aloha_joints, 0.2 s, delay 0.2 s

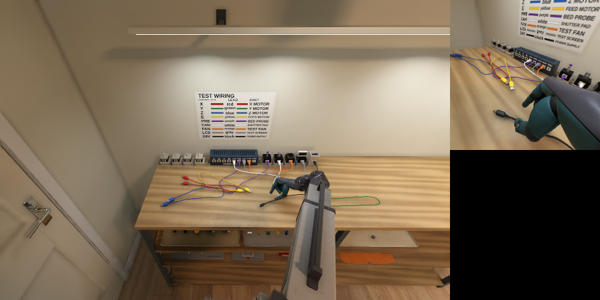R joints 44 76 99 48 -76 -52, 553 -269 911, -5 50 -87, 99 10 0, 11, tips 15 26 122, 15 69 123, 6 36 87, -8 32 78, -18 32 70. Torso joints 714. Base. Camera 35 144 1704, 74 -23 -64, -30 -95 0
[0.771, 1.332, 0.099, 0.836, -1.326, -0.908, 0.12, 0.015, 0.026, 0.122, 0.015, 0.069, 0.123, 0.006, 0.036, 0.087, -0.008, 0.032, 0.078, -0.018, 0.032, 0.070, 0.714, 0.000, 0.000, 0.000]

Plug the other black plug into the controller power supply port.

[0.722, 1.279, 0.082, 0.851, -1.262, -0.923, 0.12, 0.015, 0.026, 0.122, 0.015, 0.068, 0.123, 0.006, 0.037, 0.087, -0.009, 0.031, 0.078, -0.018, 0.032, 0.071, 0.714, 0.000, 0.000, 0.000]
